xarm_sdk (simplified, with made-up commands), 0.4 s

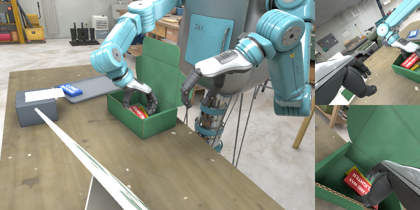R 440 4 34, 0 0 -100, -98 21 0, 61, tips 15 7 124, 21 83 125, 4 83 125. L 444 243 178, 10 -22 -97, -93 33 -17, 34, tips 15 -23 124, 21 -71 126, 4 -72 125. Base. Camera 823 536 404, -59 -67 -46, -77 64 6
right.set_servo_cartesian([439.8, 4.4, 34.3, -179.9, 0.0, -101.9])
right.set_gripper_position(538)
right.move_thumb(14.8, 7.4, 124.5)
right.move_index(20.9, 83.1, 125.3)
right.move_middle(4.1, 83.2, 125.0)
left.set_servo_cartesian([443.5, 242.7, 178.2, -170.0, -10.1, -111.5])
left.set_gripper_position(298)
left.move_thumb(15.4, -22.8, 124.2)
left.move_index(21.1, -71.1, 125.6)
left.move_middle(3.7, -71.7, 125.2)
base.move(0.0, 0.0, 0.0)

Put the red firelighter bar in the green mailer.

right.set_servo_cartesian([440.1, 4.3, 80.2, -179.9, 0.0, -101.9])
right.set_gripper_position(536)
right.move_thumb(15.0, 8.2, 124.5)
right.move_index(20.9, 83.3, 125.3)
right.move_middle(4.2, 83.4, 125.0)
left.set_gripper_position(296)
left.move_thumb(15.8, -22.8, 124.5)
left.move_index(21.2, -71.1, 125.6)
left.move_middle(3.8, -72.1, 125.0)
